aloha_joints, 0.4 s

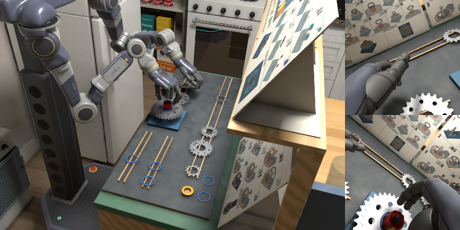R joints -35 21 -7 108 -22 -98 33, 433 8 113, 2 0 -100, 100 0 2, 48, tips 15 15 124, 24 77 125, 6 78 126, -10 40 65, -22 39 58. L joints 82 29 -92 112 29 -66 27, 464 178 61, 5 -29 -96, -100 -2 -5, 0, tips 64 -96 79, 23 -81 105, 5 -85 111, -13 -78 106, -32 -68 91. Torso joints 662. Base. Camera 780 -1077 899, -23 76 -61, 95 30 3
[1.433, 0.506, -1.606, 1.958, 0.507, -1.144, 0.478, 0.00, 0.064, -0.096, 0.079, 0.023, -0.081, 0.105, 0.005, -0.085, 0.111, -0.013, -0.078, 0.106, -0.032, -0.068, 0.091, -0.607, 0.367, -0.122, 1.887, -0.384, -1.716, 0.570, 0.50, 0.015, 0.015, 0.124, 0.024, 0.077, 0.125, 0.006, 0.078, 0.126, -0.010, 0.040, 0.065, -0.022, 0.039, 0.058, 0.662, 0.000, 0.000, 0.000]

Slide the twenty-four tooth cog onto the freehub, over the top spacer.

[1.448, 0.434, -1.685, 1.931, 0.406, -1.098, 0.509, 0.00, 0.064, -0.096, 0.079, 0.023, -0.081, 0.105, 0.005, -0.085, 0.111, -0.013, -0.079, 0.106, -0.032, -0.068, 0.091, -0.713, 0.347, -0.186, 1.909, -0.426, -1.758, 0.682, 0.49, 0.015, 0.015, 0.124, 0.024, 0.077, 0.125, 0.006, 0.077, 0.126, -0.010, 0.041, 0.066, -0.022, 0.040, 0.059, 0.662, 0.000, 0.000, 0.000]
